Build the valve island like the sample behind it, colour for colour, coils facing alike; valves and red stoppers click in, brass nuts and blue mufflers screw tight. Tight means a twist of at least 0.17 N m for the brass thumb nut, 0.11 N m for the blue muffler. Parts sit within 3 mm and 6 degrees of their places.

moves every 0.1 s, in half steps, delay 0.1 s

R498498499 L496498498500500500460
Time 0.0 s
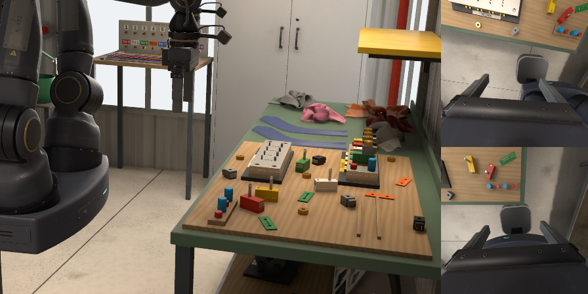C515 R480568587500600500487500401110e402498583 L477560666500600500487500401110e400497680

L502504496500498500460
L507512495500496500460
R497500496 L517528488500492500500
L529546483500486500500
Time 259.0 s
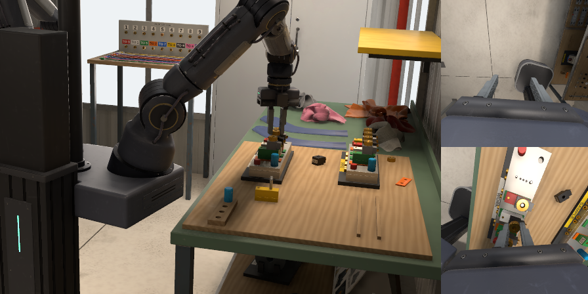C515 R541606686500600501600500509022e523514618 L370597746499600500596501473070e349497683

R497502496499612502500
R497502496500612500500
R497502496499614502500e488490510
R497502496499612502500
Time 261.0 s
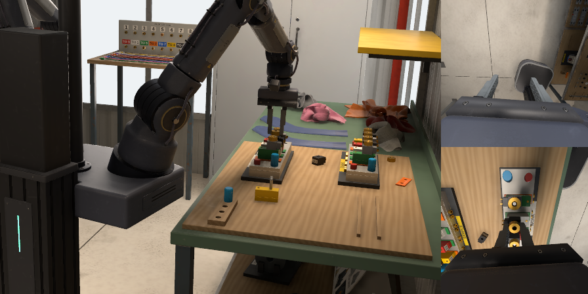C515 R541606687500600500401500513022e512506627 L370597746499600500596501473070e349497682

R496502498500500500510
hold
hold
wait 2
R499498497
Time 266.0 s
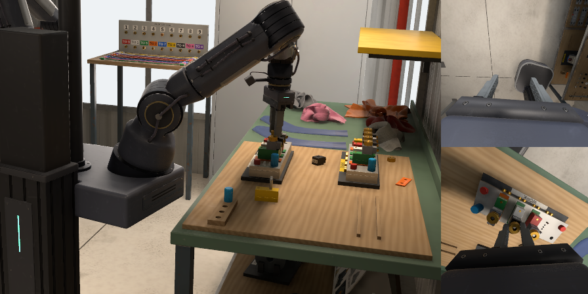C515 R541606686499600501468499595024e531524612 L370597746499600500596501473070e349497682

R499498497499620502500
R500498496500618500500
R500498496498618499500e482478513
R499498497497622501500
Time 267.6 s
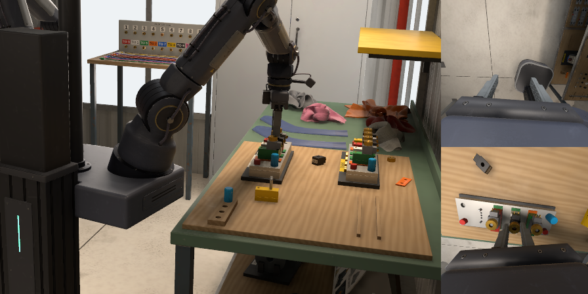C515 R541607687499600501490501401024e516509623 L370597746499600500596501473070e349497682

R499500497498620499500
R499500497500620500500
R499500497500618500500
R499500497500620500500
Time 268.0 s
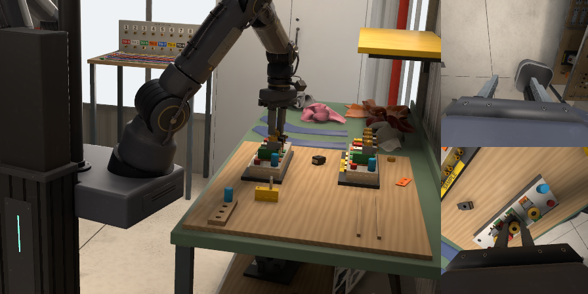C515 R541607687500600501418500443024e514507625 L370597746499600500596501473070e349497682

R499500497500606500500e495496506
R499498497500582500500
R499498497500550500500
R499498497500524500500
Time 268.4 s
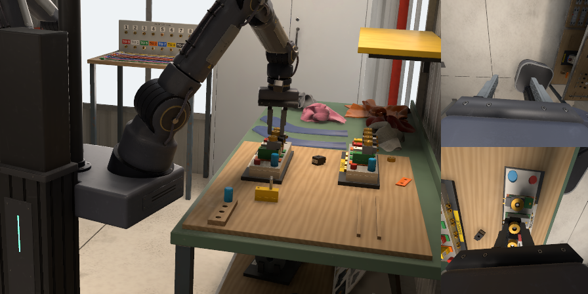C515 R541607686500600501400500507024e512506627 L370597746499600500596501473070e349497682

hold
hold
R499498497500500500510
R499498497500500500509
hold
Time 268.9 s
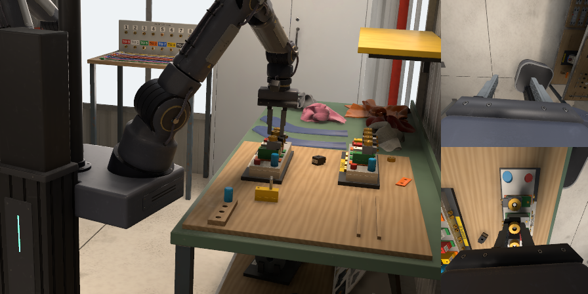C515 R541607686500600501401500513024e512506627 L370597746499600500596501473070e349497682

hold
R500500500500496500500
R500500500500476500500
R498498499500452500500
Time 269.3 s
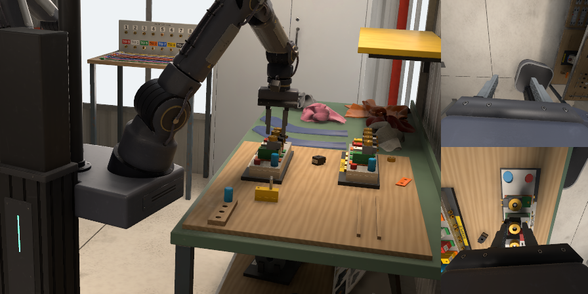C515 R541607686500600501401500510033e512506627 L370597746499600500596501473070e349497682

R499498497500422500500
R499498497500396500500
R499500497500382500500e514510489
R498500499501382498500
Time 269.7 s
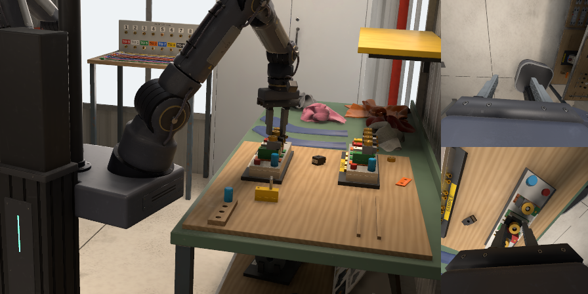C515 R541607686499600501408500461033e513506626 L370597746499600500596501473070e349497682

R498500499501380498500
R498498499500380500500
R499498497500378500500e517512488
R499498497500378500500
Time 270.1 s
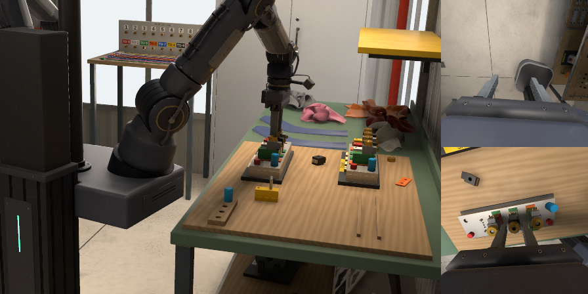C515 R541607686499600500468500405033e516508624 L370597746499600500596501473070e349497682

R499498497501380498500
R500498500501378498500
R498500499500380500500e517514488
R499500497500378500500
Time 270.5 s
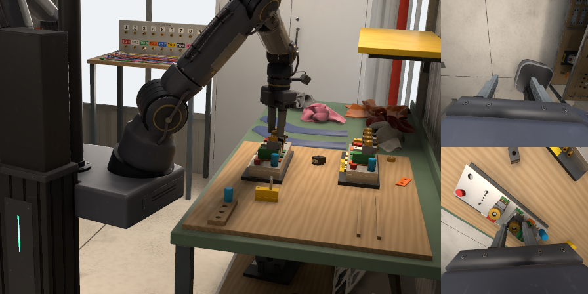C515 R541606686500600500561501421033e518510621 L370597746499600500596501473070e349497682

R499498497500382500500
R498498499501382498500e518516487
R498498499501380498500
R499500497501380498500
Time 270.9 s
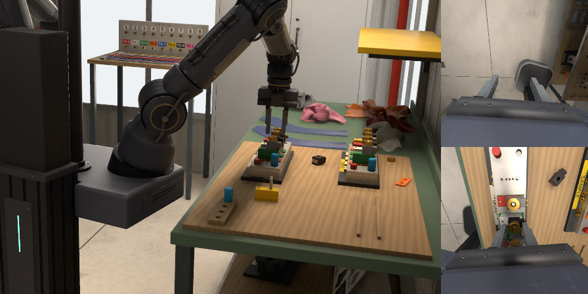C515 R541607686500600500600500494033e522513619 L370597746499600500596501473070e349497682

R501498498500380500500
R498500499500380500500e522524487
R498500499501378498500
R499498497501378498500
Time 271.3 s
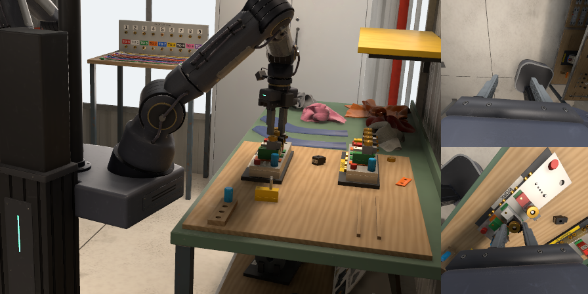C515 R541607686499600500569500572033e526517616 L370597746499600500596501473070e349497682

R499498497500382500500e522526487
R498498499500380500500
R500500500501382498500
R498498499501380498500e522532487
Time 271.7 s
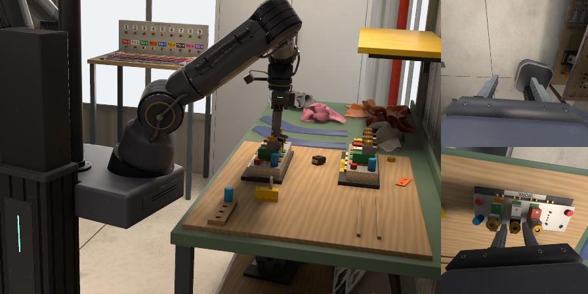C515 R541606686499600500490500599033e530522613 L370597746499600500596501473070e349497682

R499498497500380500500
R499500497500384500500
R498500499501408498500
R498500499501434498483e514522494
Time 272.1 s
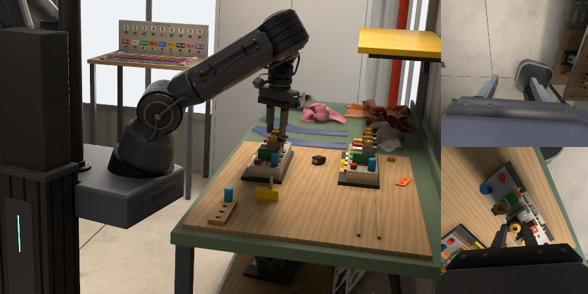C515 R541607686500600500420500560033e534528611 L370597746499600500596501473070e349497682

R498498499500462500500
hold
hold
hold
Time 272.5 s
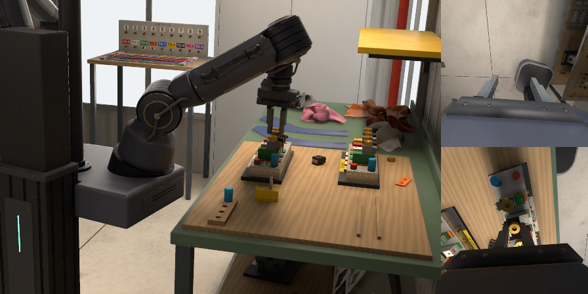C515 R541607686499600500408499540024e536531610 L370597746499600500596501473070e349497682

hold
R501498498500504500500
R501498498500522500500
R501498498500548500500
R499498497500580500500
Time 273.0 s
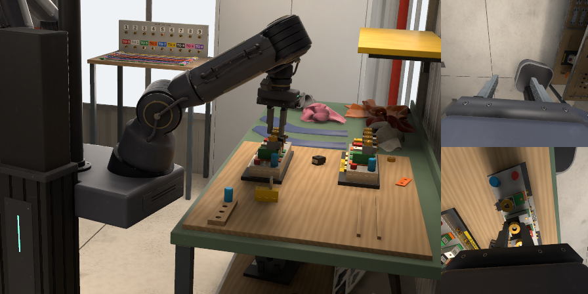C515 R541607686499600500411499545023e536531610 L370597746499600500596501473070e349497682

R501498498500606500500
R501500498500620500500e479470510
R501500498500620500500
R501500498498620499500
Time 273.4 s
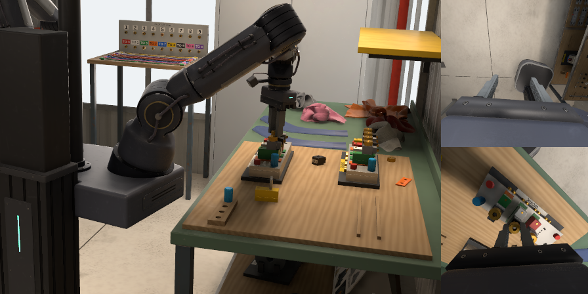C515 R541607687499600501459499591023e532525612 L370597746499600500596501473070e349497682

R501500498498620499500e479472514
R500500496500620500500
R500500496500622500500
R500500496500620500500e482480513
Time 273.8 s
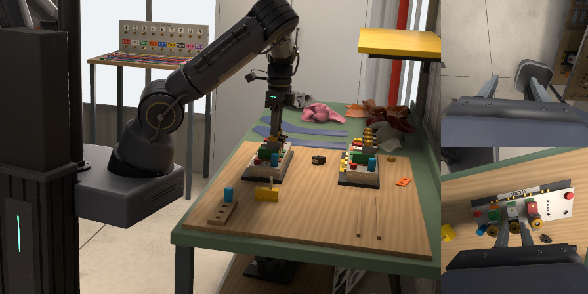C515 R541607687499600501542500591023e528519615 L370597746499600500596501473070e349497683

R499498497499620502500
R499498497499620502500
R499498497498620499500
R499498497498622499500e486486515
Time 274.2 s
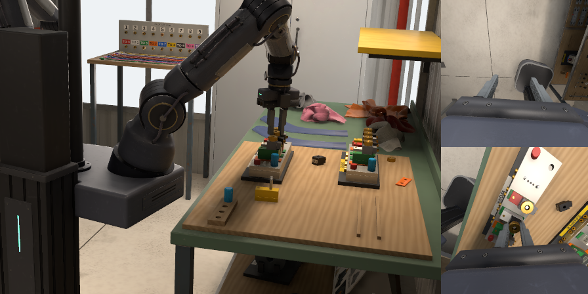C515 R541607686499600501596501527022e524515617 L370597746499600500596501473070e349497682

R499498497500620500500
R501498498500622500500
R501498498500622500500
R501498498498622499500
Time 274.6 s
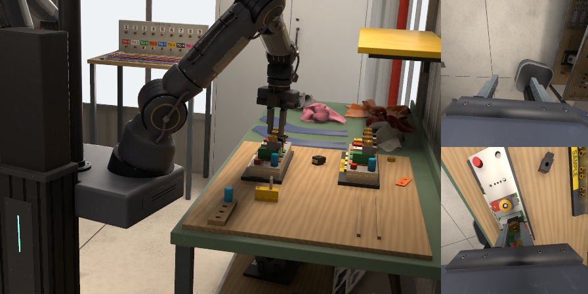C515 R541607686499600501589501454022e520512620 L370597746499600500596501473070e349497682

R501498498498620499500e490492511
R501498498500618500500
R499498497500622500500
R499498497498620499500
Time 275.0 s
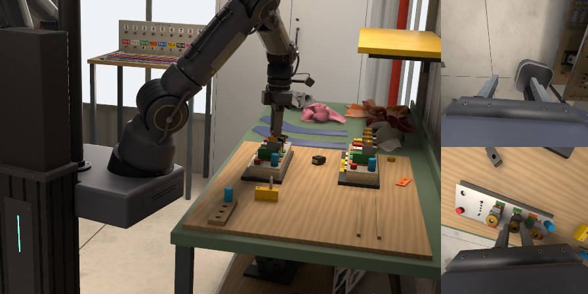C515 R541607687499600500511501401022e518509622 L370597746499600500596501473070e349497682

R499498497498622499500
R500500496498620499500
R500500496500620500500e492494507
R500500496500620500500
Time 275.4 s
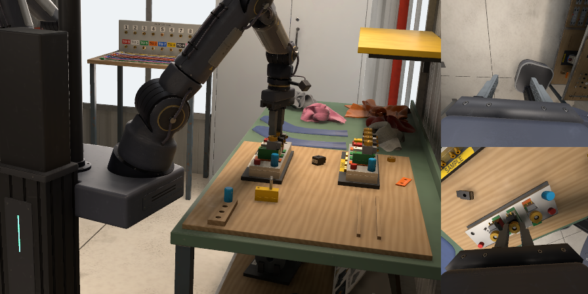C515 R541607687499600500441500420022e514507625 L370597746499600500596501473070e349497682

R500500496497618501500
R499498497497594501500
R499498497498568499500
R499498497500538500500
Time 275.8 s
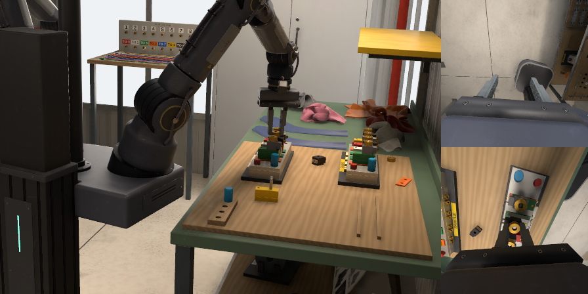C515 R541607687499600501401499490022e513506627 L370597746499600500596501473070e349497682

hold
hold
R499498497500500500510
hold
hold
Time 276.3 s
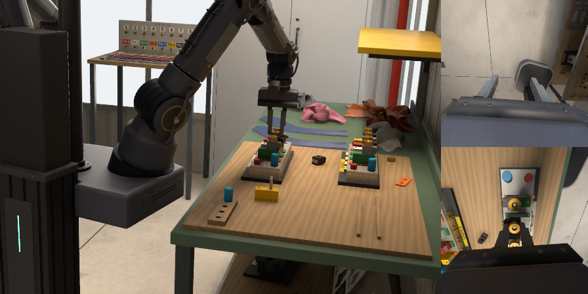C515 R541607687499600501401499514022e512505627 L370597746499600500596501473070e349497682

hold
hold
hold
R498500499500496500500
R499500497500476500500
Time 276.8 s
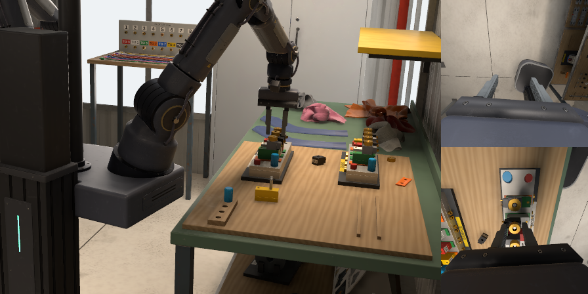C515 R541607686499600501401499514032e512505627 L370597746499600500596501473070e349497682

R499500497500452500500
R499498497500420500500e512508490
R500498500501396498500
R501498498501386498500
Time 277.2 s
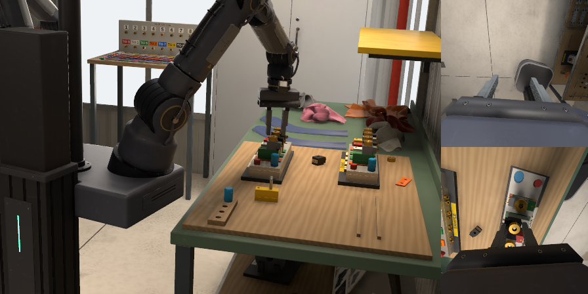C515 R541607686499600500401499489032e513506626 L370597746499600500596501473070e349497682

R498498499500380500500
R498500499500380500500
R498500499500378500500e517512488
R499500497501378498500
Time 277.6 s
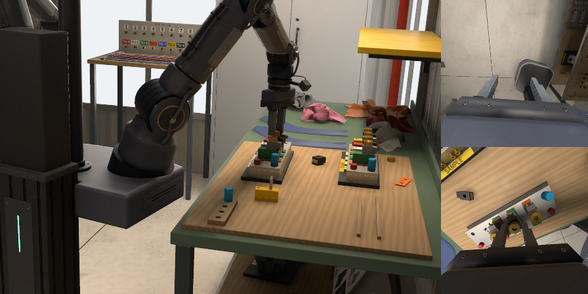C515 R541607686499600500449500414032e515508625 L370597746499600500596501473070e349497682

R499498497501382498500
R498498499500382500500
R498498499500378500500e517514488
R499498497500378500500
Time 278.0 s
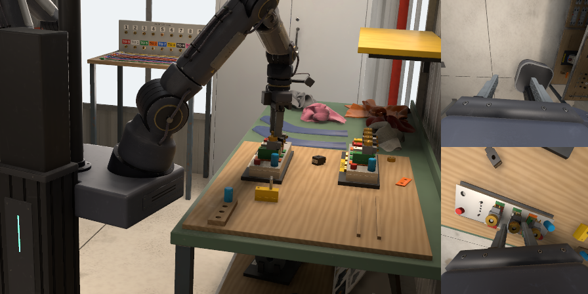C515 R541607686500600500522501402032e518509622 L370597746499600500596501473070e349497682

R499500497501382498500
R498498499501380498500e517516488
R498498499501380498500
R501498498500378500500
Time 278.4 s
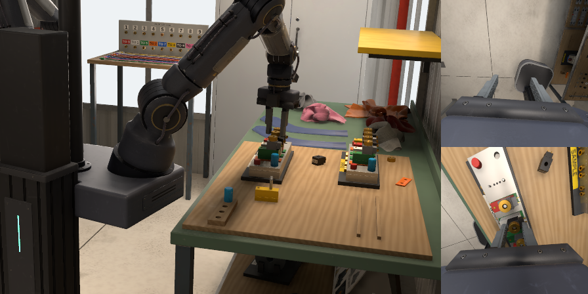C515 R541607686500600500593500463032e521512619 L370597746499600500596501473070e349497682

R499500497500380500500
R498500499501382498500e521520486
R498498499501382498500
R499498497500378500500
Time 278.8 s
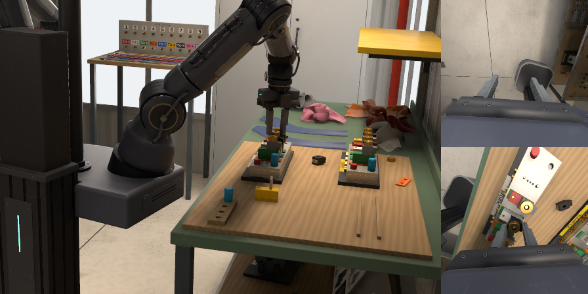C515 R541607686499600500593500536032e525516617 L370597746499600500596501473070e349497682

R499498497500380500500e522526488
R498500499501380498500
R498500499501380498500
R498498499501382498500e522530487
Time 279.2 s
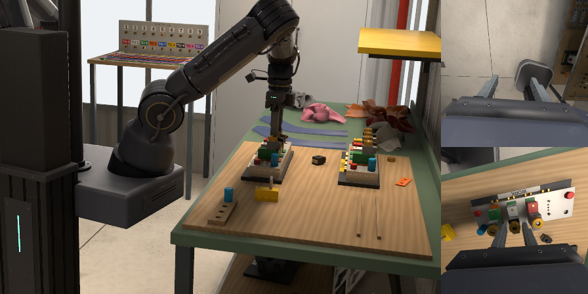C515 R541607686499600500522500598032e529521614 L370597746499600500596501473070e349497682

R499498497500380500500
R501498498500380500500
R500500500501382498500
R498500499501406498500e518528491
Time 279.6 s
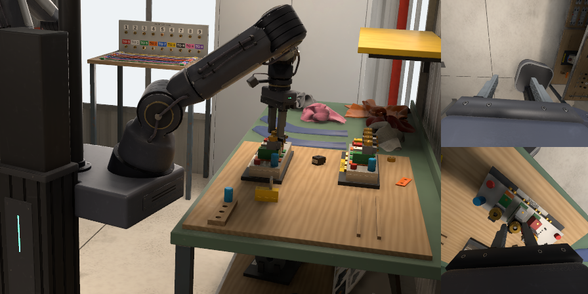C515 R541607686499600500450499587032e533527611 L370597746499600500596501473070e349497682

R497498496500432500484
R499498497500464500500
R498498499500486500500
hold
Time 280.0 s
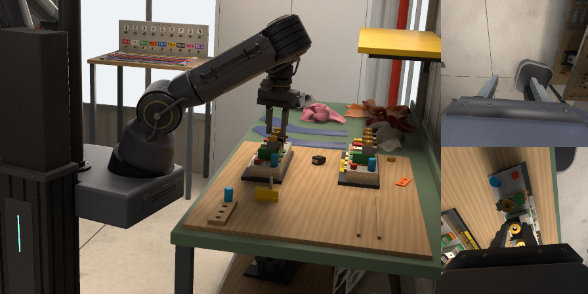C515 R541607686500600500409499541032e536531610 L370597746499600500596501473070e349497682

hold
hold
R501500498500504500500
R501500498500522500492
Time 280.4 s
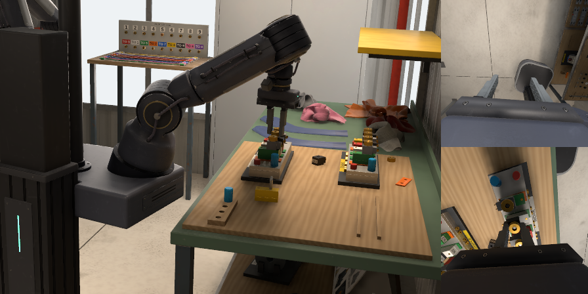C515 R541607686499600500408499540024e536531610 L370597746499600500596501473070e349497682

R501500498500548500500
R501500498500580500500
R501500498500604500500e484474510
R501500498500618500500
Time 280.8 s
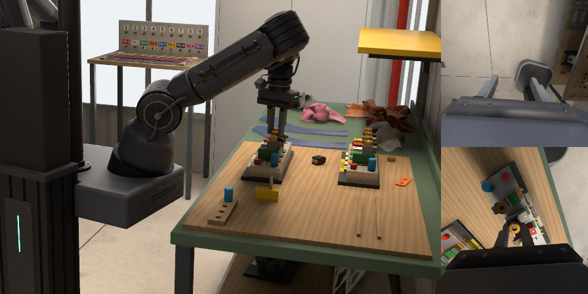C515 R541607686499600500425499566024e534528611 L370597746499600500596501473070e349497682

R501500498500622500500
R501500498498622499500e479472514
R501500498498622499500
R500500496498622499500
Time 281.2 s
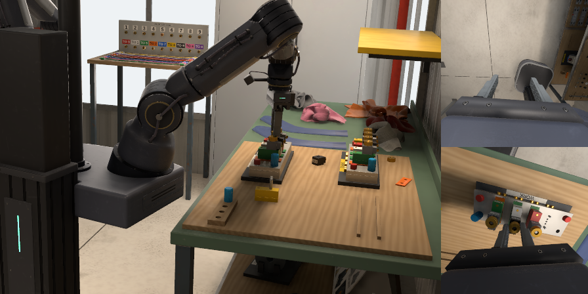C515 R541607687499600501489499599024e530522613 L370597746499600500596501473070e349497683

R500500496500620500500
R500500496500622500500e482480513
R499500497498622499500
R499500497497618501500
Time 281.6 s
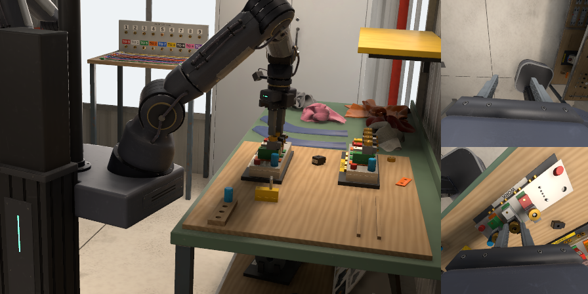C515 R541607687499600501577500564024e526517616 L370597746499600500596501473070e349497682

R499500497499620502500
R499500497500620500500e486486511
R499500497500620500500
R499500497500622500500
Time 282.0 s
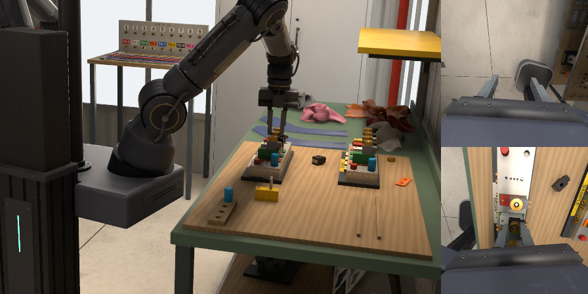C515 R541607686499600501599501485024e522513619 L370597746499600500596501473070e349497682

R499500497500622500500
R499500497498620499500
R499500497497620501500e492492512
R499500497499620502500
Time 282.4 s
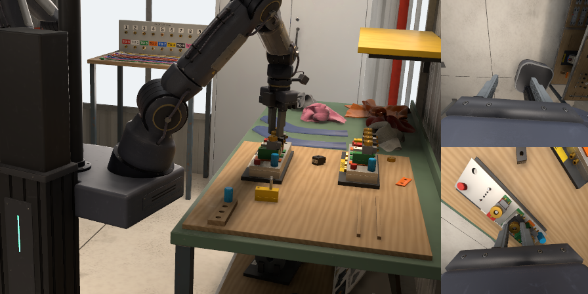C515 R541607686500600501552501415024e518510622 L370597746499600500596501473070e349497682

R499500497500618500500
R499500497500618500500
R499500497499620502500
R499500497499620502500e493496510
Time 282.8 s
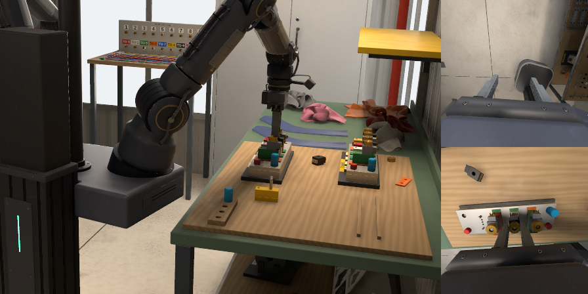C515 R541607686500600501469501405024e516508624 L370597746499600500596501473070e349497682

R499500497499622502500
R499500497500618500500
R499500497498616499500
R499500497498594499500
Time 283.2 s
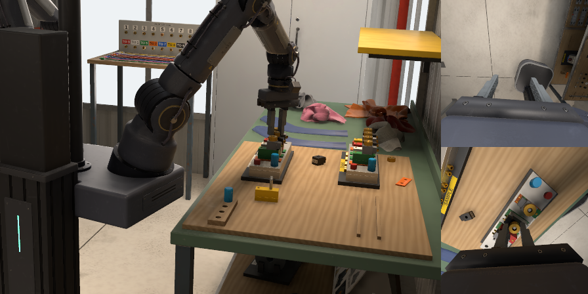C515 R541607686499600501412500452024e514506626 L370597746499600500596501473070e349497682

R500500500500570500500
R500500500500536500500
hold
hold
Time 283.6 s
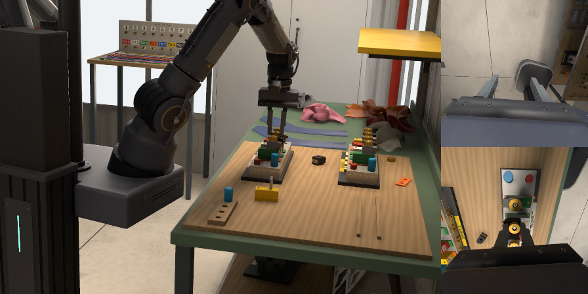C515 R541607686499600500401499512024e512506628 L370597746499600500596501473070e349497682

R499500497501500498510
R499500497501500498509
hold
hold
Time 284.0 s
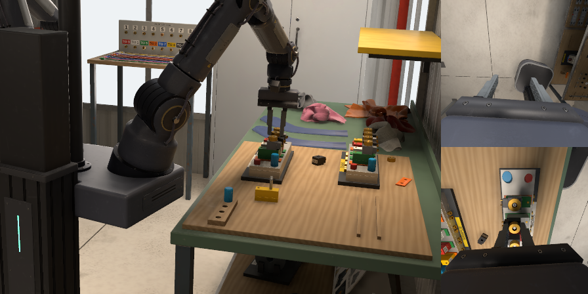C515 R541607686499600500401499513024e512505628 L370597746499600500596501473070e349497682

hold
hold
R500498500500496500500
R500498500500478500500
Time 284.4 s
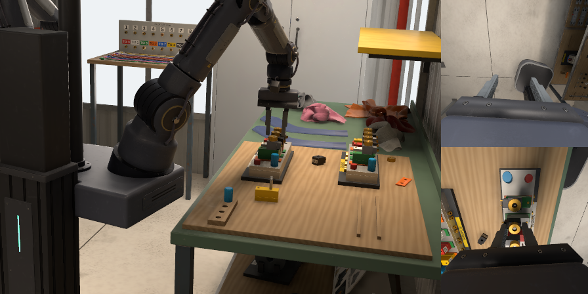C515 R541607686500600500401500513033e512505628 L370597746499600500596501473070e349497682

R499498497500454500500e509506491
R499498497500422500500
R499500497500398500500
R498500499501386498500
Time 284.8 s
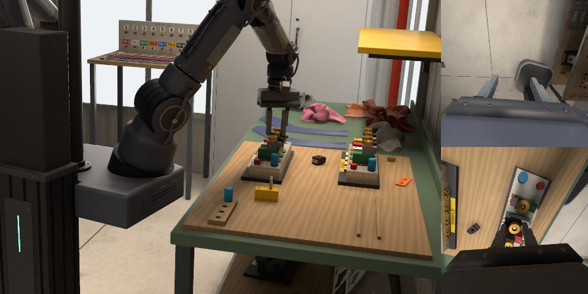C515 R541607686500600500404500471033e513506626 L370597746499600500596501473070e349497682

R498500499500384500500
R498498499500380500500e515510488
R501498498500380500500
R499498497502382501500
